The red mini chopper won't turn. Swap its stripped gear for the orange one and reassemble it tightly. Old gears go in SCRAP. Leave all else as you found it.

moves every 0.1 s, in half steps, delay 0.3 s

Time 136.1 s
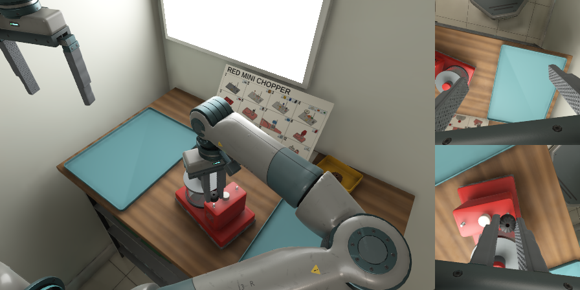C545 R498656359500600500406500465024e552598295 L417587376500600500404500527128e337547380

R499530497
R496524498
R498516499
hold
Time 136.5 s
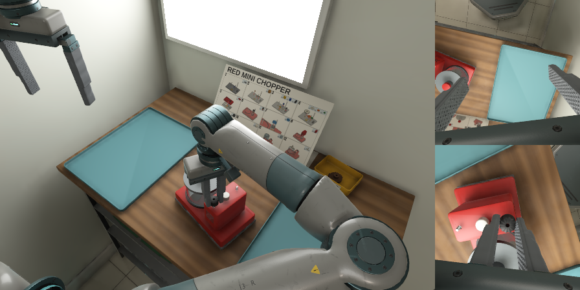C545 R498661359500600500407500464024e552601295 L417587376500600500404500527128e337547380

hold
hold
R498498499500546500500e500496500
R498500499500594500500
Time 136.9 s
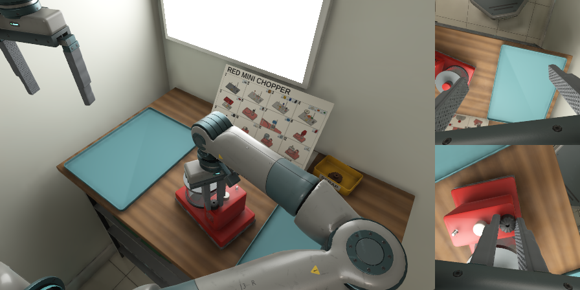C545 R498665359500600500407500464024e553603295 L417587376500600500404500527128e337547380

R498500499500630500500e499488497
R496500498500640500500
R496500498500644500500
R496500498500644500500e499490497
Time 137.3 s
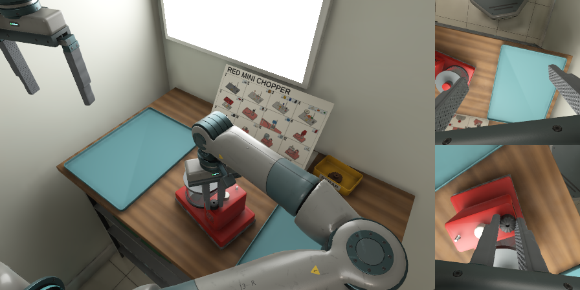C545 R498665359500600500403500476024e553602295 L417587376500600500404500527128e337547380

R496500498500646500500
R496500498500646500500
R496500498500646500500e496486500
R496500498500644500500
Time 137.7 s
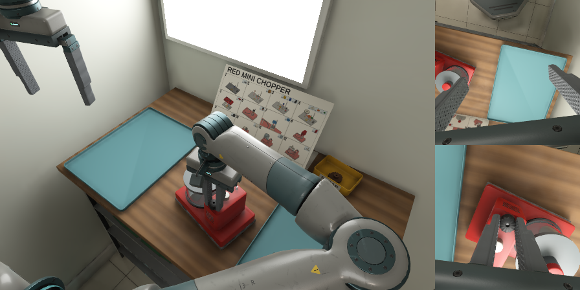C545 R498665359500600500421500562024e552601294 L417587376500600500404500527128e337547380

R496500498500644500500
R496500500500644500500e497490501
R496500500500646500500
R496500500500646500500e494484504
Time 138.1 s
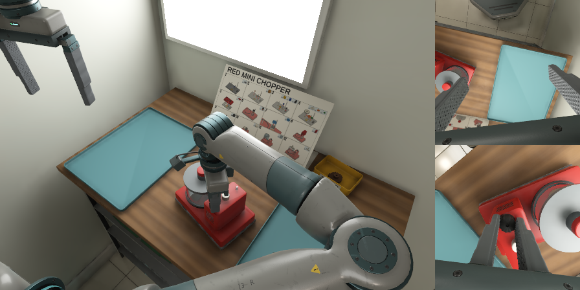C545 R498665359500600500493500600024e552599293 L417587375500600500404500527128e337547380

R496500500500646500500
R496500500500646500500
R497500501500646500500e495484502
R497500501500644500500
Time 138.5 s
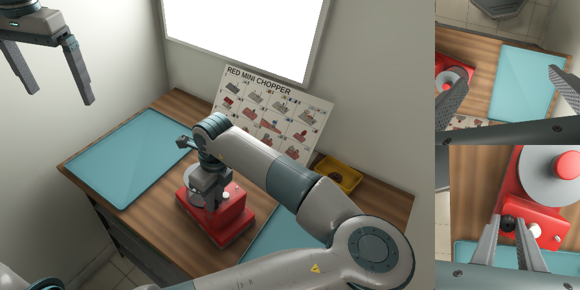C545 R498665359500600500569500572024e552597293 L417587375500600500404500527128e337547380

R497500501500644500500
R497500501500646500500e497488503
R497500501499646502500
R497500501500646500500e496484500
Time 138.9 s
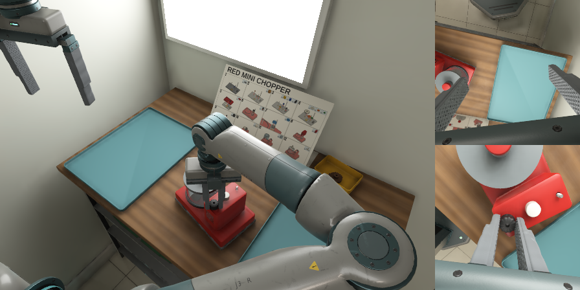C545 R498665359500600500600500497024e551594293 L417587375500600500404500527128e337547380

R497500501500646500500
R497500501500646500500
R497500501500646500500e496484500
R498500499500638500500
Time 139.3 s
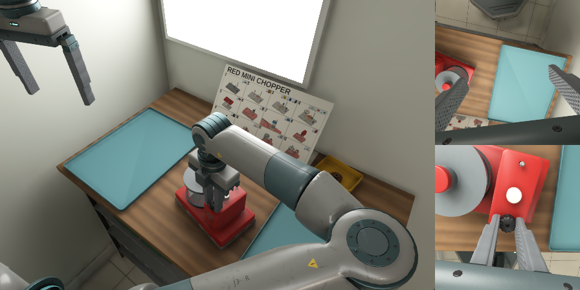C545 R498665359500600500564500423024e551592293 L417587375500600500404500527128e337547380

R498500499500598500500
R498500499500554500510
R498500499500520500509
hold
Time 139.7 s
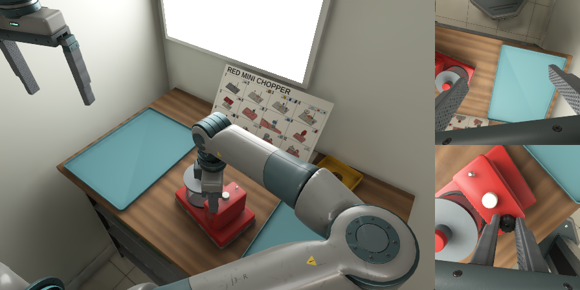C545 R498665359500600500496500400024e550590292 L417587375500600500404500527128e337547380

hold
R496496498500492500500
R496496498500452500500
R498498499500408500500e500506504
